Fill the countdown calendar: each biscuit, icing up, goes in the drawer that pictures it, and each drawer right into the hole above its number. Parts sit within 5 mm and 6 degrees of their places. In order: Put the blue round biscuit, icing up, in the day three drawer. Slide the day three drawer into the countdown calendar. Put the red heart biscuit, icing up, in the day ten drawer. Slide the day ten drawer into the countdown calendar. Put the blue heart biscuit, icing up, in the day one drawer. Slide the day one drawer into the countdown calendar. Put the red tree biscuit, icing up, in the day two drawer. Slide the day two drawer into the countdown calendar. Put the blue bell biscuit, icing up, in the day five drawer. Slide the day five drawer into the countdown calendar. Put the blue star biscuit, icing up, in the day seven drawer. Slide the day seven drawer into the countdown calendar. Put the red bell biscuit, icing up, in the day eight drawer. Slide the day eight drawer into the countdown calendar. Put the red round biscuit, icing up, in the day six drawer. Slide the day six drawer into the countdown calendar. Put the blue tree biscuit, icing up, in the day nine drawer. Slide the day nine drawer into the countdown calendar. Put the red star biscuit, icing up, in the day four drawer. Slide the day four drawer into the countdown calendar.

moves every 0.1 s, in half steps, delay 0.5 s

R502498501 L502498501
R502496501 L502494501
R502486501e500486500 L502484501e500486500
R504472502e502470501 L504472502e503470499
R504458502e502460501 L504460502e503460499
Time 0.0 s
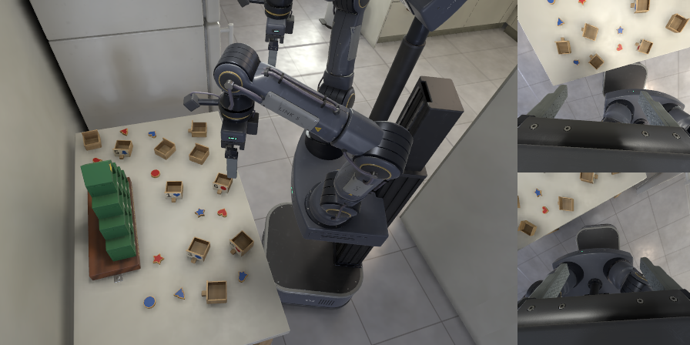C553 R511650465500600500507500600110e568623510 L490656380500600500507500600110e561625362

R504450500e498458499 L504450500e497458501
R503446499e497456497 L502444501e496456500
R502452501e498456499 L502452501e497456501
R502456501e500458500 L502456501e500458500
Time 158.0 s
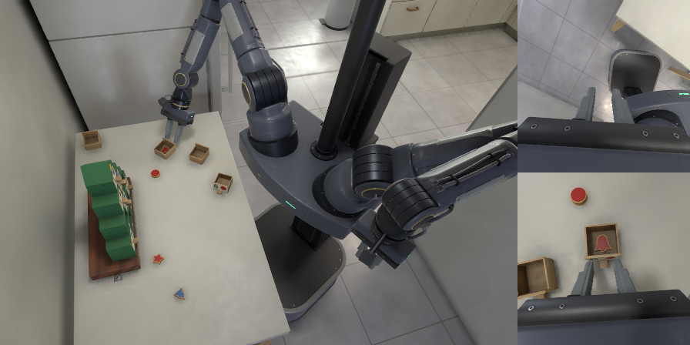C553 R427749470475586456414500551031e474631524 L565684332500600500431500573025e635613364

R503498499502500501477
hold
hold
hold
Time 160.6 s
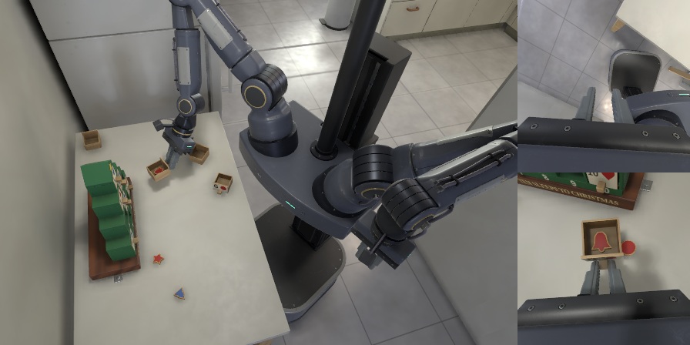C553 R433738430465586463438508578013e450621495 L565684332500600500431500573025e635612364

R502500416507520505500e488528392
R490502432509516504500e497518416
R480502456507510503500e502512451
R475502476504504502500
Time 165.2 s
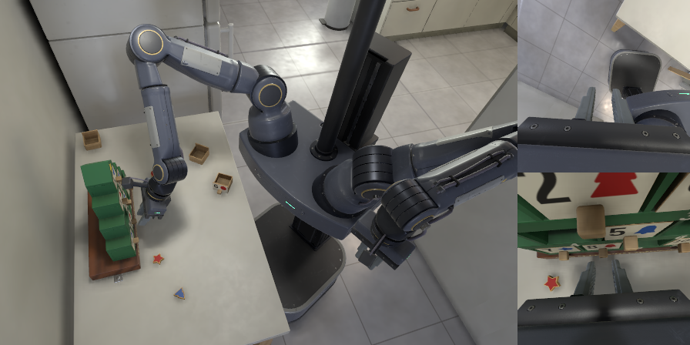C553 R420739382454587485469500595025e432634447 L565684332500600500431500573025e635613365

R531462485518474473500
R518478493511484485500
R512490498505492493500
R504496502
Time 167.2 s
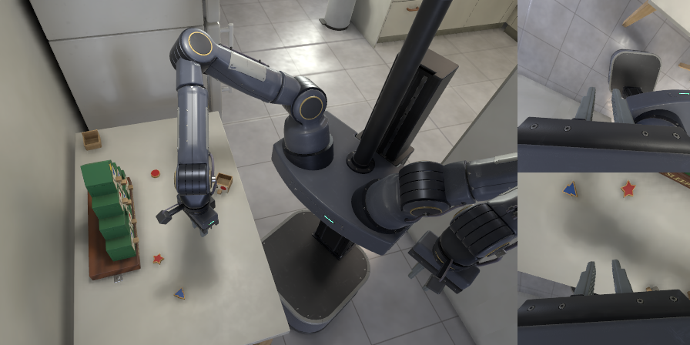C553 R470720364500600500432500573025e464630436 L596684320500600500432500573025e666613353

hold
hold
hold
hold
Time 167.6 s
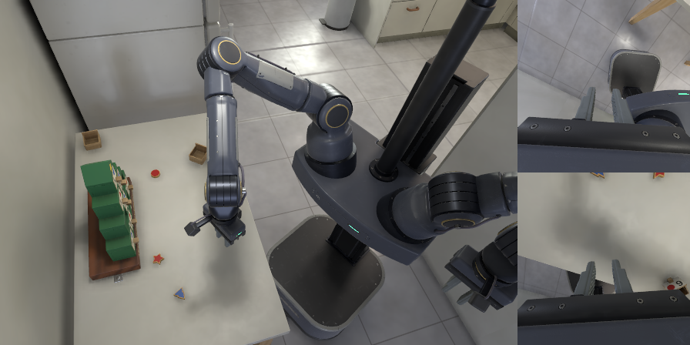C553 R484720359500600500432500573025e478631431 L610684314499600500432500573025e680612347

hold
R493502512500504500519
R481504524500508500500
R462508547500512500500
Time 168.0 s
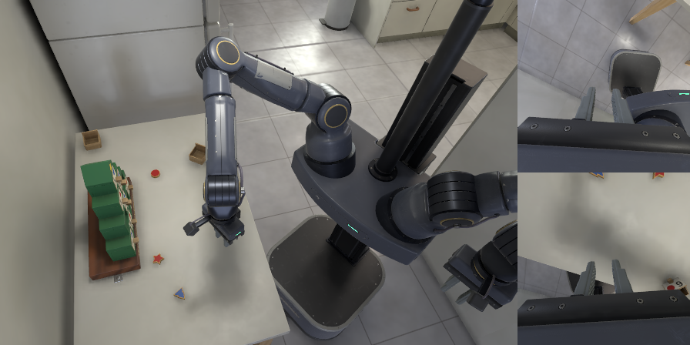C553 R484720359500600500432500573025e478630431 L609684314500600500432500573025e679612347

R447512566500518500500
R434518582500524500500
R423520591500528500500
R419520596500530500500
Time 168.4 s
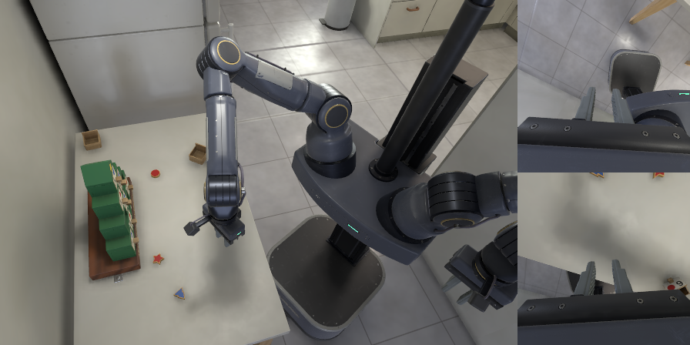C553 R483720359500600500433500574025e478630431 L609684314500600500432500573025e680613347

R419520596500530500500
R420520594499528502500
R420520594499528502500
R423518593500528500500
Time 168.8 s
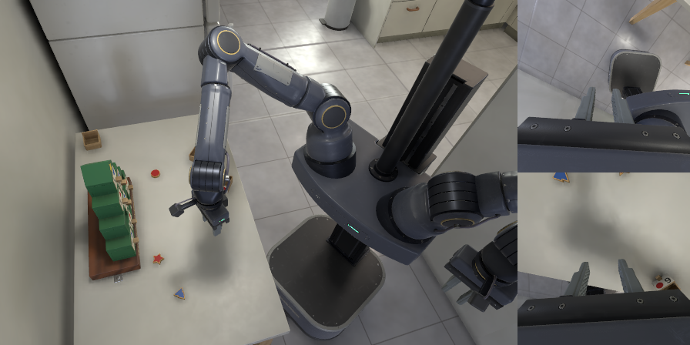C553 R472723372500600500443500582044e478629442 L609684314500600500432500573025e680613347

R422520595500528500500
R419520596502528501500
R420520594500528500500
R423522593500528500500
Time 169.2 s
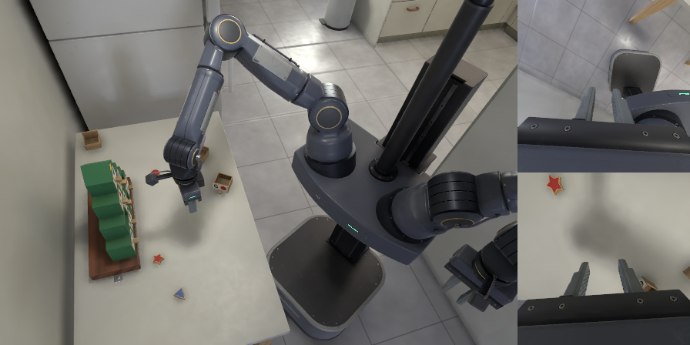C553 R454728393500600500463500593044e479630456 L609684314500600500432500573025e680612347

R426524590502528501500
R442526569501522503500
R455528553499516502500
R475526533500510500500
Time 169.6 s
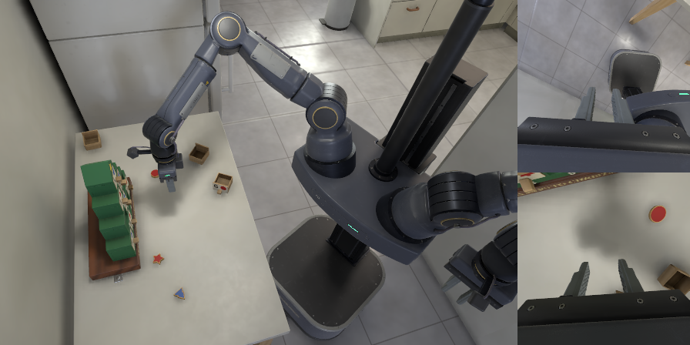C553 R437732413500600500483500599044e480634466 L609684314500600500432500573025e680612347

R489518515
R499508502
hold
hold
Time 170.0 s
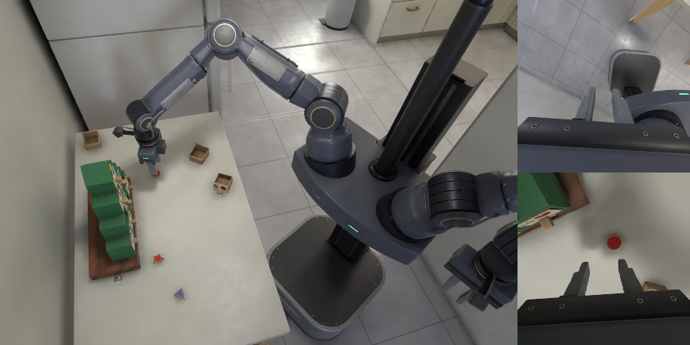C553 R422738431500600500502500600044e478642471 L609684314500600500432500573025e680613347

hold
hold
hold
hold
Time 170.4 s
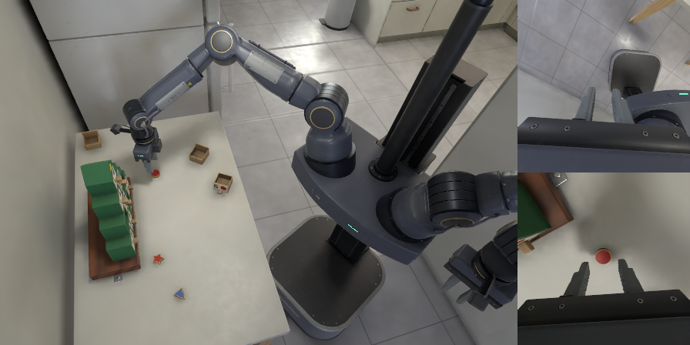C553 R418742436501600500507500600044e477647472 L609684314500600500432500573025e680612347

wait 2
R503504499499500502496
R503514499
R504528500
R504536500
R504536500
R502532501
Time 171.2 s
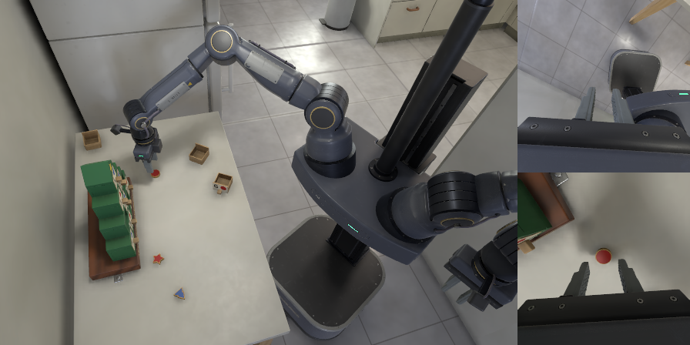C553 R418742436500600500507500600044e477647471 L609684314500600500432500573025e680612347

R502524501
R502514501
R502504501
hold
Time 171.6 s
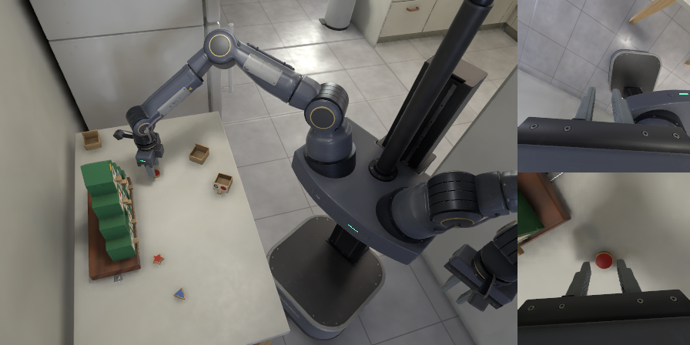C553 R418749436500600500507500600040e476650471 L609684314500600500432500573025e680612347

R502498501500500500484
hold
hold
hold
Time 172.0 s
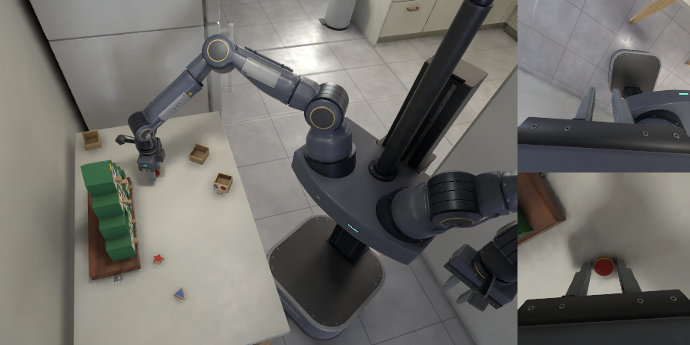C553 R418754436500600500507500600040e475653471 L609684314500600500432500573025e680612347

hold
hold
hold
hold
R502490501
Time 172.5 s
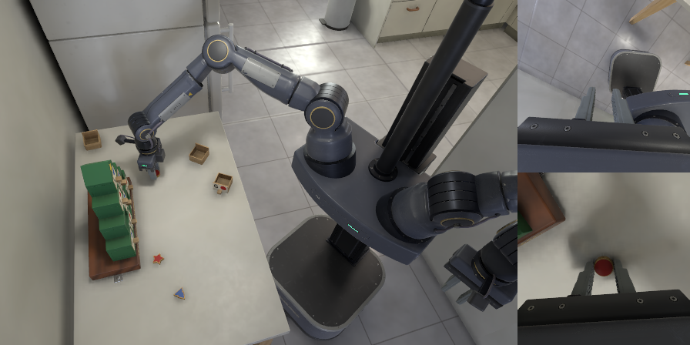C553 R418754436500600500507500600028e475654471 L609684314500600500432500573025e680612347

R502478501
R502462501
R506448501
R518442499500502500500
R537446496500504500500
R564460493500508500500
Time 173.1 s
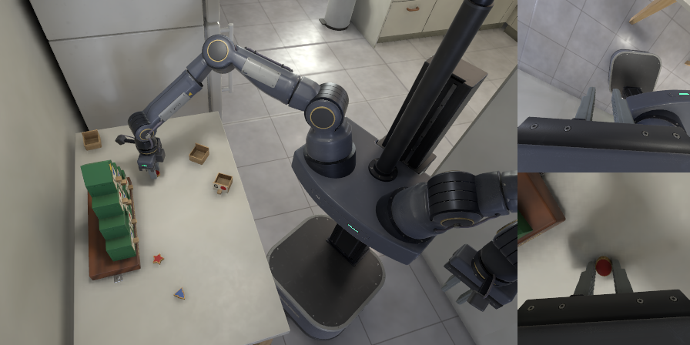C553 R418754436500600500507500600025e475653471 L609684314500600500432500573025e680612347

R589476491500510500500
R606490487501510498500
R617498487501512498500
R622500485500514500500
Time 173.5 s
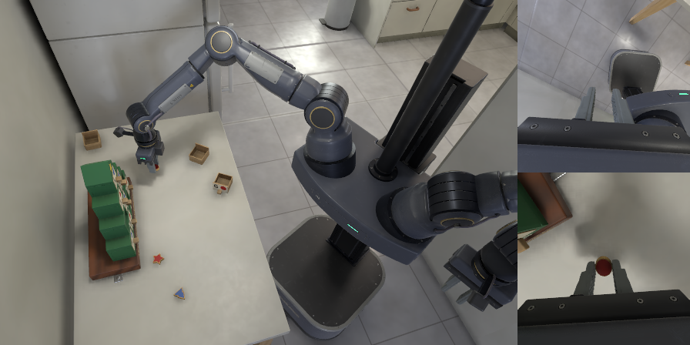C553 R420743435500600500507500600025e478646472 L609684314500600500432500573025e680612347

R620500485498514499500
R617500486498512499500
R612504488501512498500
R590510489501510498500
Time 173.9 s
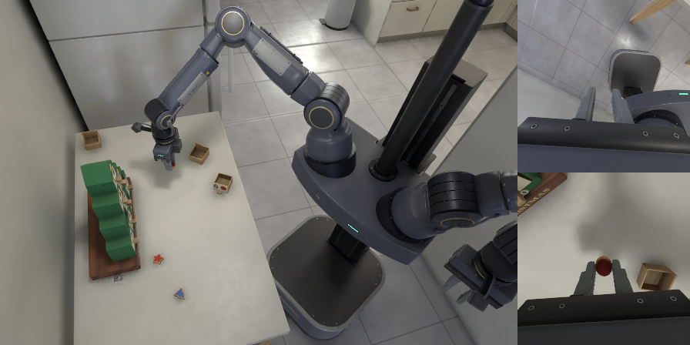C553 R437738433500600500514500599025e485633476 L609684314500600500432500573025e680612347

R563516490
R537518496498504499500
R515514500
R504506500
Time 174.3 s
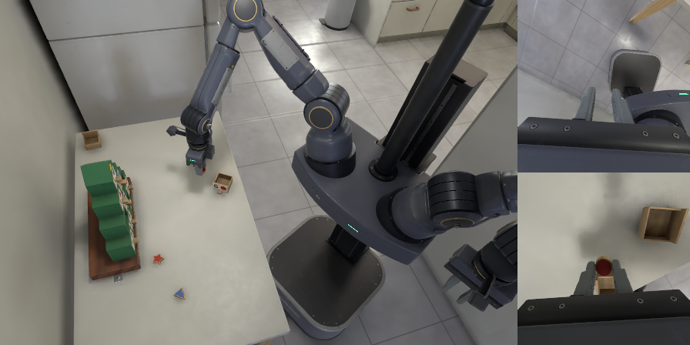C553 R463738430499600500524500597025e492622475 L609684314500600500432500573025e679612347

hold
R502500501
hold
hold
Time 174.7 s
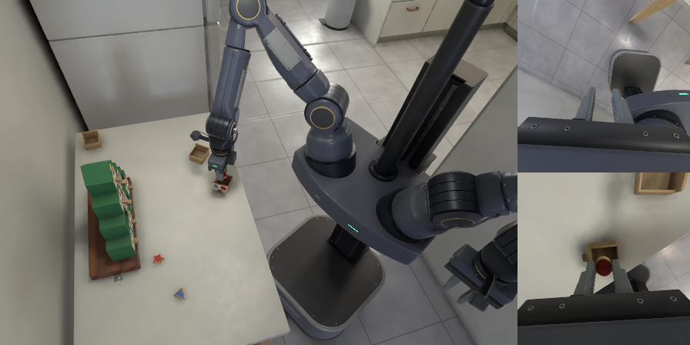C553 R478741428500600500529500596025e492619471 L609684314500600500432500573025e680612347

R501502503500498500500
R501506503
R501510503502498501500
R501510503502496501500
R499508502
